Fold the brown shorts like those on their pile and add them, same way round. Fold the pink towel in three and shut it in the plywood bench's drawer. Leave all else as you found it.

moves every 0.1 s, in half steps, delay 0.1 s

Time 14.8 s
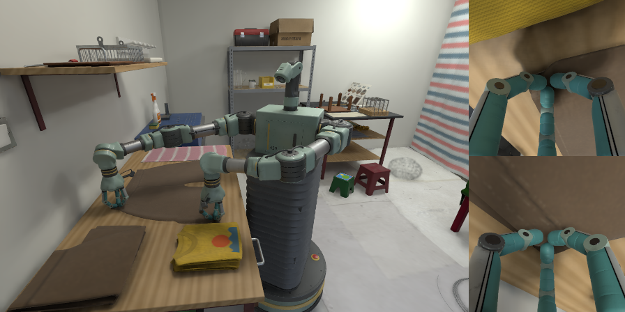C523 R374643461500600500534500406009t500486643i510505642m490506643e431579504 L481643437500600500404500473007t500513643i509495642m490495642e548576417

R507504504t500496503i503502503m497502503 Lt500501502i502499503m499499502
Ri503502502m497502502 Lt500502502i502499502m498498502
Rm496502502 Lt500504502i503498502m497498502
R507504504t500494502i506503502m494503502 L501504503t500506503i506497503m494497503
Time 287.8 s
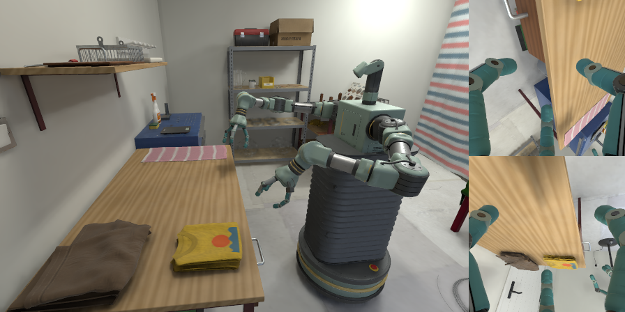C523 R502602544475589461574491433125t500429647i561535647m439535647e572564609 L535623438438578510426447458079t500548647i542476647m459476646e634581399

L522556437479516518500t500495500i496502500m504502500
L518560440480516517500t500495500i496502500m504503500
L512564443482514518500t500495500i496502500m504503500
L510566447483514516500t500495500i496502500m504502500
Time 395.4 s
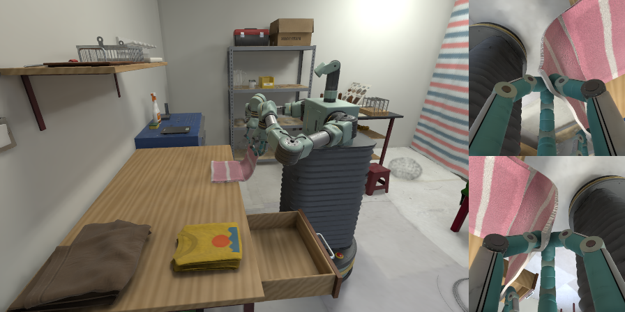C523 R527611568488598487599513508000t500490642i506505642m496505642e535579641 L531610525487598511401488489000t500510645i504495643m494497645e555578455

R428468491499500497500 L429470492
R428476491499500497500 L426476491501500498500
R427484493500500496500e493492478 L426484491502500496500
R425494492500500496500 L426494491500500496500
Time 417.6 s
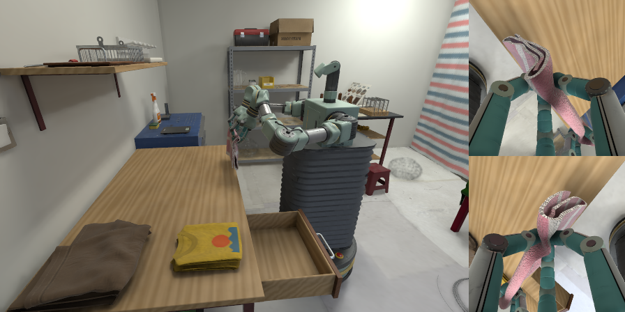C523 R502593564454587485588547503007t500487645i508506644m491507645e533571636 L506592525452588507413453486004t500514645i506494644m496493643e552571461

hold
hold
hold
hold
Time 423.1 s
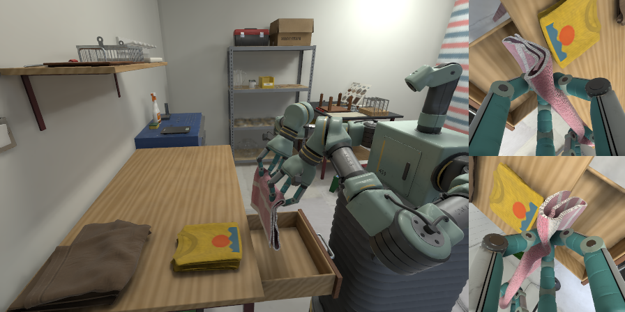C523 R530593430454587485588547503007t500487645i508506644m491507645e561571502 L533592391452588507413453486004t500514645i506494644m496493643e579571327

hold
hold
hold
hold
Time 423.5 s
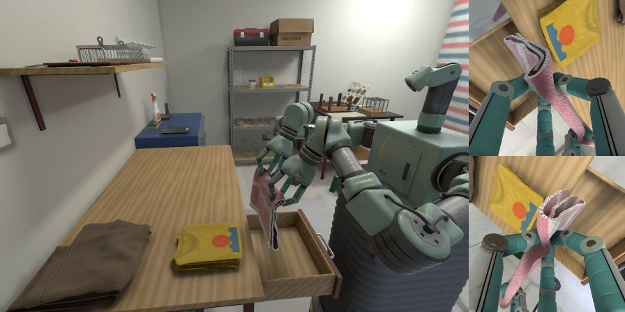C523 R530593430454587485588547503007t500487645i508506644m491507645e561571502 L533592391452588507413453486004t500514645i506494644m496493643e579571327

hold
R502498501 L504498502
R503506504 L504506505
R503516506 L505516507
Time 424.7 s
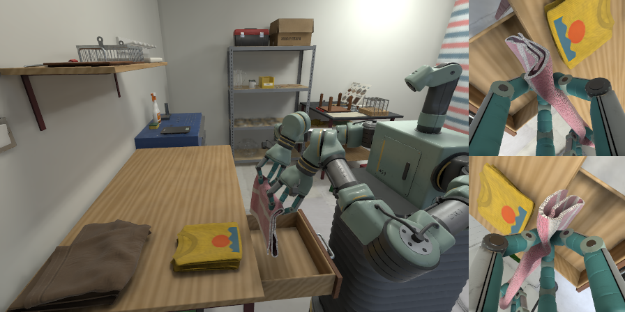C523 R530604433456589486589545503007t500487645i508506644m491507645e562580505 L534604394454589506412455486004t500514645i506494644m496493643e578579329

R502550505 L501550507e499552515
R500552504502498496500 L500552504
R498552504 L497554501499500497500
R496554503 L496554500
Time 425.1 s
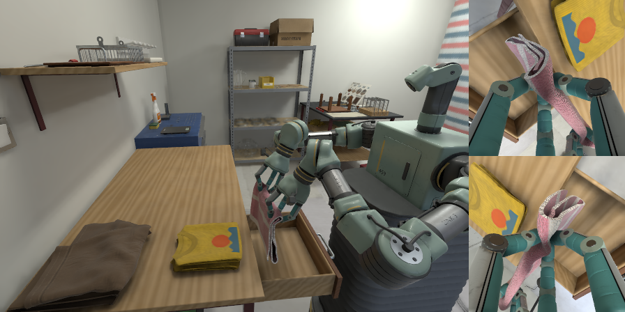C523 R529612434458590486590543504007t500487645i508506644m491507645e563588505 L533612395456589505411457487004t500514645i506494644m496493643e578587331

R493552501501500498500 L494552499
R491552500 L491550500501500498500t500485493
R490548497501500498500 L489548499
R488546498501500498500 L488546498499500497500
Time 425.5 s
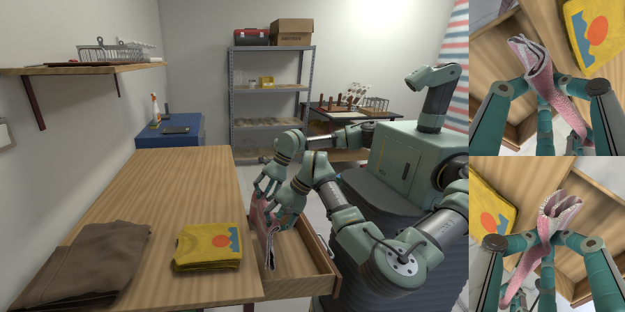C523 R528621434458590486590542504007t500487645i508506644m491507645e565595505 L532621395457590506410458487004t500513645i506494644m496493643e580594332

R488542498e512550486 L488542498t500485492
R487538500499500497500 L488538498i484512489
R487536500 L488536498501500498500e510544512
R487532500 L488532498e509542514
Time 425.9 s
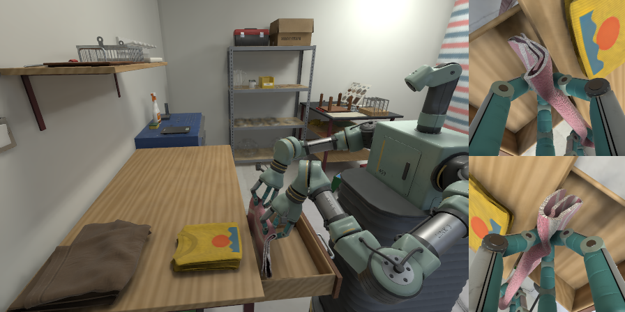C523 R526627434460591486591541504007t500487644i508506644m491507645e567602503 L529627395458590505410459487004t500513645i506494644m496493643e581600333

R488528498 L488530498501500498500m513512490
R488526498 L488524498
L492518498
R496510500
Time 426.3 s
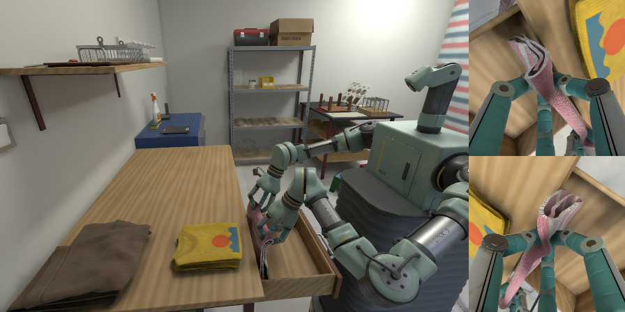C523 R523632433460591486591541504007t500487644i508506644m491507645e568606502 L527632395459591506410459487004t500513645i506494644m496493644e582605334

L500502500
hold
hold
hold
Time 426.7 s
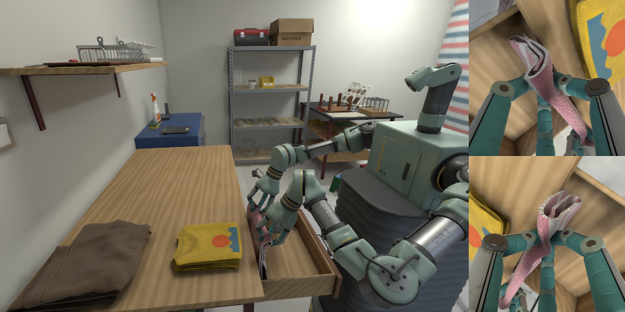C523 R523633433460591486591541504007t500487644i508506644m491507645e568607502 L527633395458591506410459487004t500513645i506494644m496493644e582606334

hold
R502504501501500498500 L502504501
R504512500 L502512501
R504518500 L504518500
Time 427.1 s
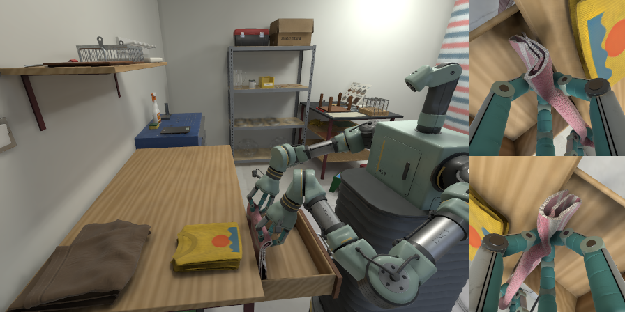C523 R523633433461591486591540505007t500487644i508506644m491507645e568607502 L527633395458591506410459487004t500513645i506494644m496493644e583606335

R504520500 L504520500
R506520501 L507520499
R511518501 L511518501501500498500
R517516502501500498500 L515516501499500497500
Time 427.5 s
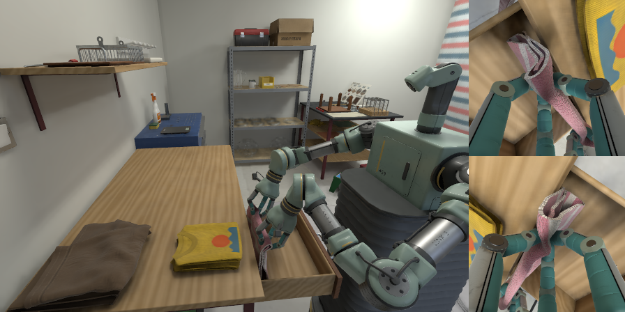C523 R524637433461591487591540505007t500487644i508506644m491507645e569610502 L527637395459591506410460487004t500513645i506494644m496493644e584609335

R523516503 L523516503500502496500
R530516502500500496500 L530516502
R537516503500500496500 L537516503500500496500
R538516504500500496500e511516506 L538516504500500496500
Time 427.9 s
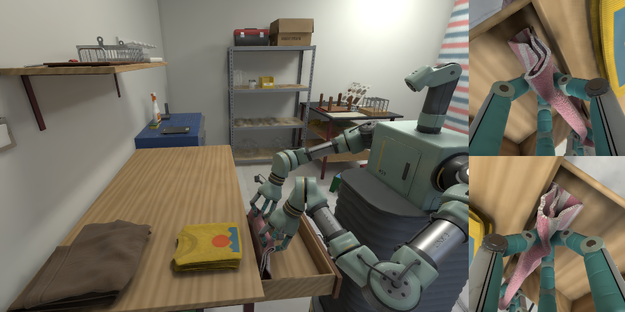C523 R527640434462592487592539505007t500487644i508506644m491507645e570611503 L531640395460592506409461487004t500513645i506494645m496493644e585610334

R538518504501500494500 L538518504501500494500
R537520503 L537520503501500494500i484512488e511518497
R537522503501498494500 L537522503499500493500e511518497
R537522503501498494500 L537522503499500493500e512520499
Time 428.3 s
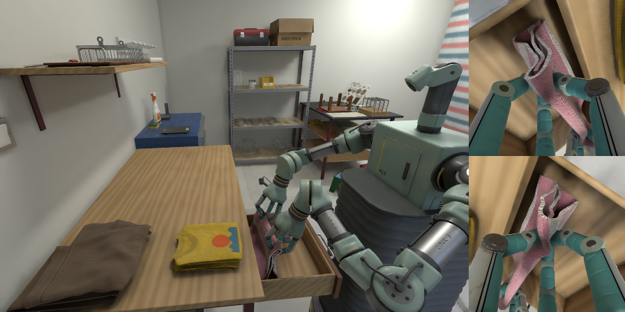C523 R533643434465593487593536505007t500487644i508506644m491507645e572614505 L537643396463593506408464487004t500513645i506494645m496493644e587612332

R537522503501498494500 L537522503499502493500e511516497
R537522503501500494500 L537524503m513512489
R537524503502500492500 L535524502501502494500
R534524504 L535524502499500493500
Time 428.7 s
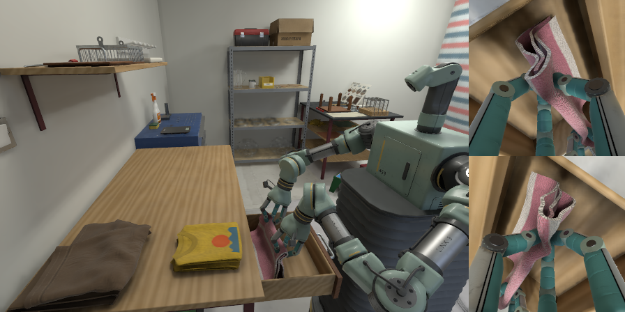C523 R538647435468594487594533506007t500487644i508506644m491507645e574616506 L542647396466594506406467488004t500513645i506494645m496493644e588615332

R532524503502500492500 L532524503499500493500
R530524502 L532524503499500493500
R529522504502500492500 L530524502499500493500
R528522503 L528522503501500494500
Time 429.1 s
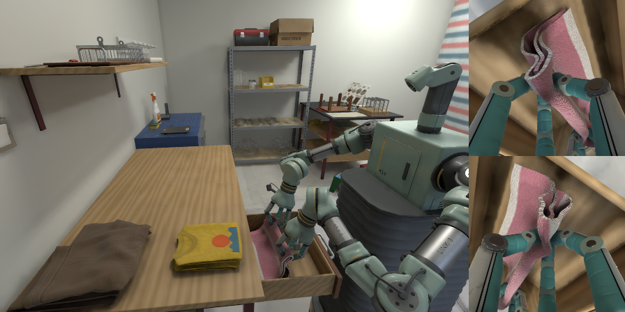C523 R543652435472595488595529506007t500487644i508506644m491507645e575617507 L547652397470595506405471488004t500513645i506494645m496493644e590616331

R526522502502498492500 L526520502501500494500
R524520501 L524520501501500494500
R523520503501498494500 L522518500499502493500
R521518502501500494500 L521518502499502493500
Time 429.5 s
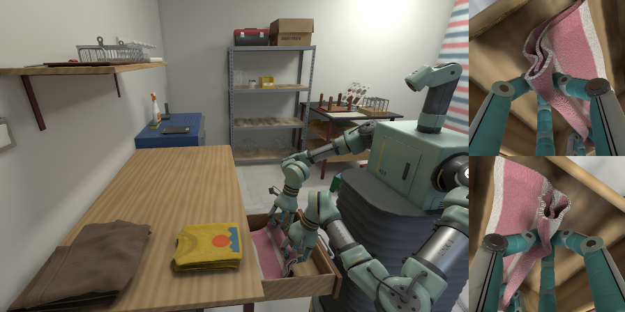C523 R547655436475596489596526507007t500487644i508506644m491507645e576619508 L551655397473596506404474488004t500513645i506494645m496493644e591618331

R519518503 L519516503
R520516501501500494500 L519516503500500496500
R517516502 L517516502500500496500
R513510500
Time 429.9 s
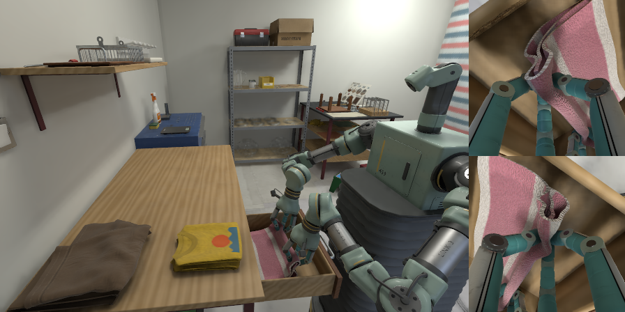C523 R550658436478597489597523507007t500487644i508506644m491507645e577620508 L553658397476597506403477489004t500513645i506494645m496493644e592620331

L509506500
L504500500
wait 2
R504502502501500498500e505510496 L504502500501500498500
R504506500 L504506500
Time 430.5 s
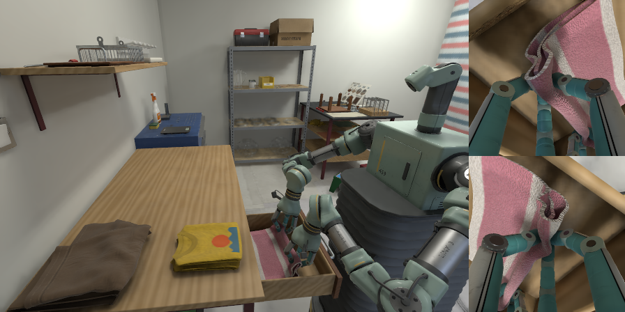C523 R550659436478597489597522507007t500487644i508506644m491507645e578621508 L554659397477597506403478489004t500513645i506494645m496493644e593620331

R506512501502500496500 L506512501500500496500
R506516501500500496500 L506516501500500496500e510518507
R506518501500500496500 L506518501501500494500
R508520502501500494500 L509520500501500494500
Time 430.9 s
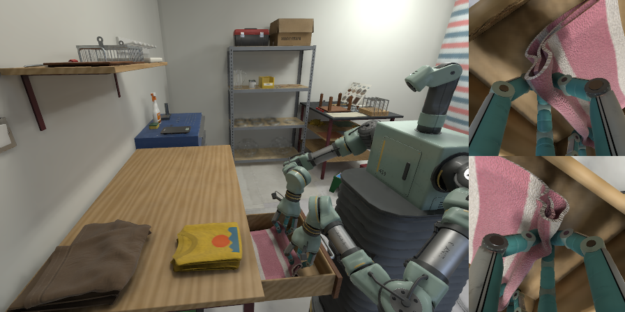C523 R551662436480598490598520507007t500487644i508506644m491507645e579623508 L555662397479598506403480489004t500513645i506494645m496493644e594622331

R506518501 L507518499
R506516501500498496500 L506516501500500496500
L504510500
hold
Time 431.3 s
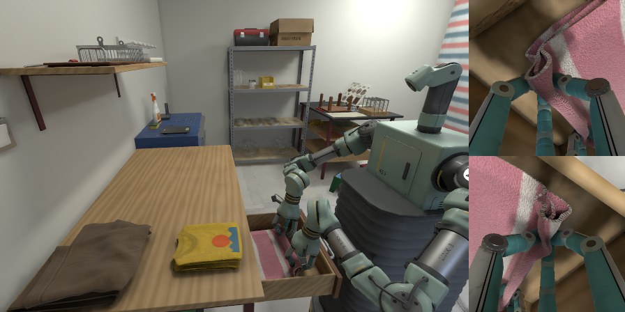C523 R552665436483598490598518508007t500487644i508506644m491507645e580625508 L556665397481598507402482489004t500513645i506494645m496493644e595624332

hold
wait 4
R502498501501500498500
L502496501499500497500
Lt500486493i485511489m511511490
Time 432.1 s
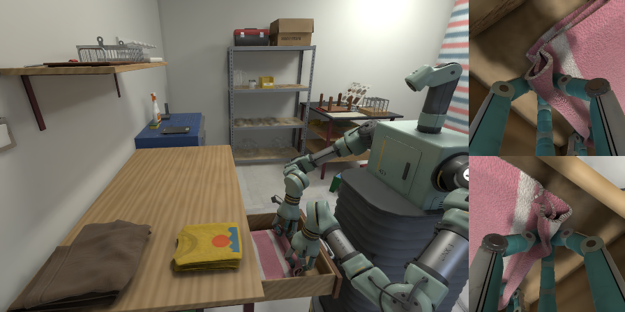C523 R552665436484598490598517508007t500487644i508506644m491507645e580625508 L556665397482598507402483489004t500513645i506494645m496493644e595624332

R503498499501500498500 Lt500488495i488510492m509510493
L503498499t500489495i489509492m508509493
R503496499501500498500t500509496i489492492m513491491 L503498499501500498500t500492497i493507495m504506496
R502496501501500498500t500501500i499498499m502497498 Lt500499499i502501499m496501500
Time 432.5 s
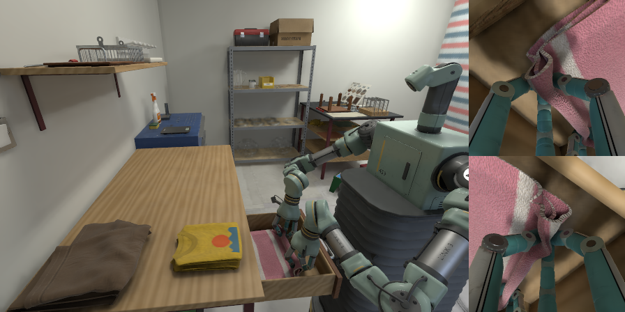C523 R552665436485598490598516508007t500487644i508506645m491507645e580625507 L556665397483598506402484489005t500513646i507493645m496493644e595624332

R502496501502500496500t500496502i507502502m494502501 L503498499499500497500t500504501i508498502m490498503
Rt500493502i510504502m491503501 L502498501499500497500t500505501i509498502m489498503
R503498499502500496500t500493501i511504501m491503501 L502498501499500497500t500506501i511497502m487497503
Rt500494501i508503501m493503501 L502496501499502497500t500505500m490498501
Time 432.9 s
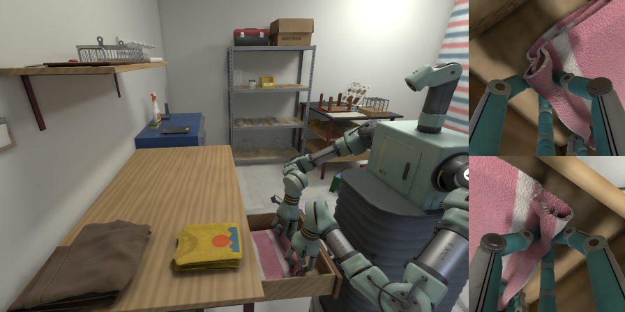C523 R552665436486599491599515508020t500481646i515509646m485509646e579624507 L556665397485599506402485489018t500518647i514491647m486491646e594623332

R503498499501500498500t500496500 L504496502499502497500t500505500i505497500m494498500
R504498500501500498500t500496500i503502500m496502500 L504496500499500497500t500502500m498499500
R504498500502500496500t500497500i503502500m497502500 L504498500500500496500t500504500i503498500m498498500
Rt500497500i503502500m497502500 L504498500i503498500m498498500
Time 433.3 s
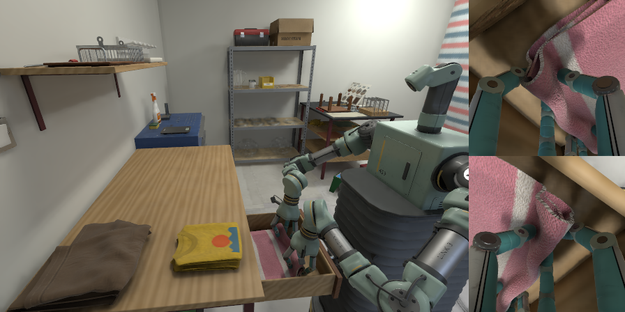C523 R552665436487599491599513508033t500475647i521512647m479512647e579624507 L556665397486599506401487490031t500524647i520488647m479489647e594623332

R504496500500500496500t500496500i504502500m496502500 Lt500505500i505497500m496497500
R507496499500500496500i503502500m497502500 L506496501500500496500t500503500i503498500m497498500
R515494501502500492500t500495500i505503500m495503500 L515494501499500493500t500506500i505497500m495497500
R525492504501500489500i503502500m497502500 L524492501499500488500t500503500i502499500m497498500
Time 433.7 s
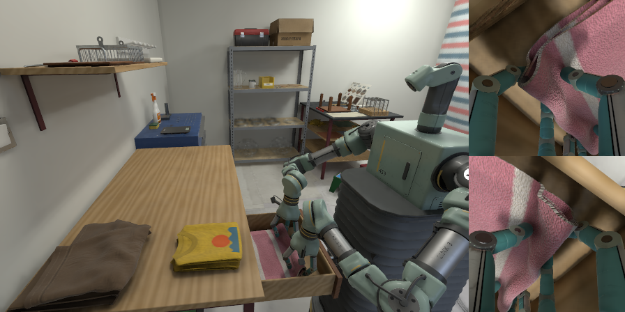C523 R553665436490599492599511509042t500471647i525514647m475514647e578623507 L557665397488599506401489490041t500529647i525486647m476486647e593622332

R529486504502498488500t500496500i504502500m496502500 L530486502500502487500t500504500i504498500m496498500
R530478502501498489500 L530478502501502489500m497498500
R524464501 L523464503
R517452502500500496500 L517452502500500496500
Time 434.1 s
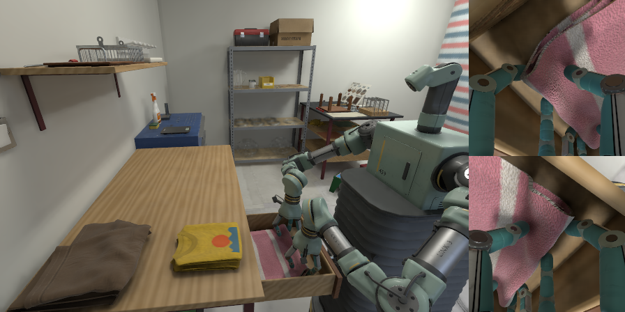C523 R557663437496600493599505509051t500466647i529517647m471517647e576619507 L561663398494600506401495490050t500533647i529484647m471483647e591619331

R510444503 L511444501501500498500
R506442501500500500500e478460502 L506442501500500500500e478460495
R504444500500500504500 L504444502501500503500
R503448499 L502448501500500504500
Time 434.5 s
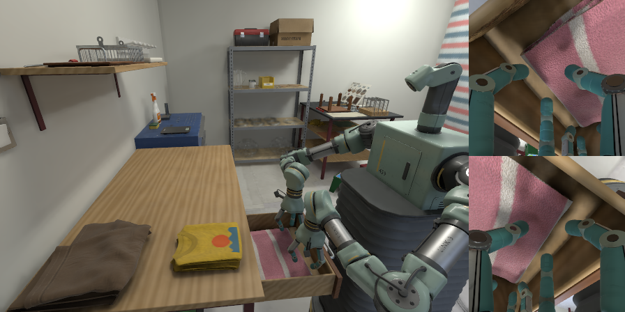C523 R559656437497600492599504509052t500466647i530517647m470517647e573613508 L563656398495600507401496490051t500533647i529483647m471483647e588612330

R500450500499500506500 L500450500501500507500
R498452499497500505500 L500452500
R500454500497500505500 L500454500500498504500
R498456499497500505500 L500456500500498504500
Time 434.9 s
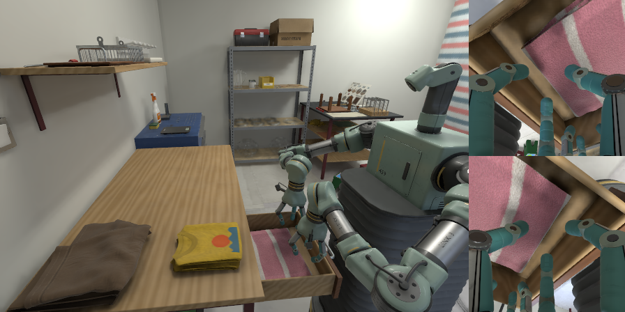C523 R559648437493599492599507509052t500466647i530517647m470517647e570607509 L562648398492599507401493490051t500533647i529483647m471483647e586606329

R497458501 L498458499500498504500
R497460501500502504500 L498460499502500505500
R497460501500502504500 L496460500502500505500
R498462499500500504500 L496462500500500504500
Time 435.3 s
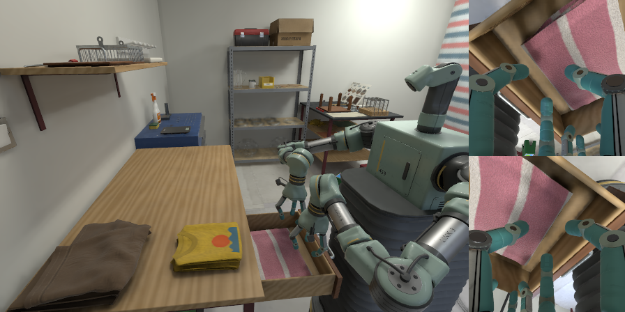C523 R558642437491599491599510509052t500466647i530517647m470517647e568601509 L562642398490599507401490490051t500533647i529483647m471483647e584601328

R496464500499500506500 L496464500500500504500
R496466500e495484497 L496466500500500504500e492482503
R494466499498500504500 L494466499500500504500
R494468499498500504500 L494468499500500504500
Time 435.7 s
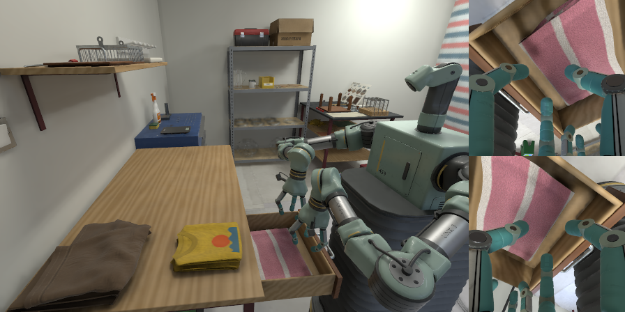C523 R557637437488599491599512508052t500466647i530517647m470517647e567598509 L561637398487599507401488489051t500533647i529483647m471483647e582597328

L496476500
R498486499
hold
hold
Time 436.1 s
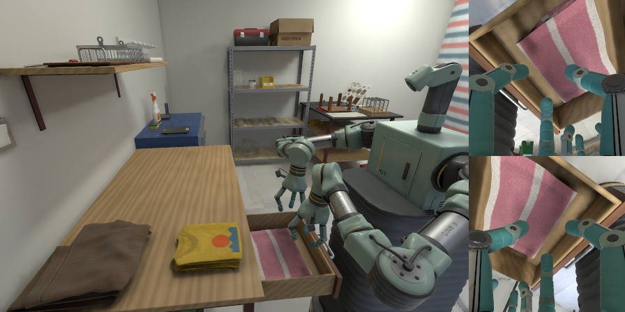C523 R556634437487599490599514508052t500466647i530517647m470517647e566596509 L560634398486599507401486489051t500533647i529483647m471483647e582595328

hold
B499500500
B492500500
B479500501
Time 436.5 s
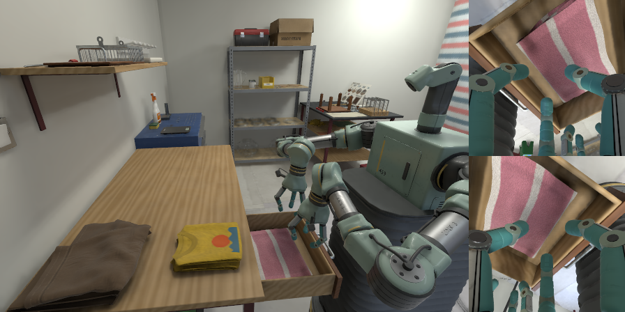C523 R556634437487599490599513508052t500466647i530517647m470517647e567596509 L560634398486599507401487489051t500533647i529483647m471483647e583595328

B463500502
B451500502
B443500502
B441499502
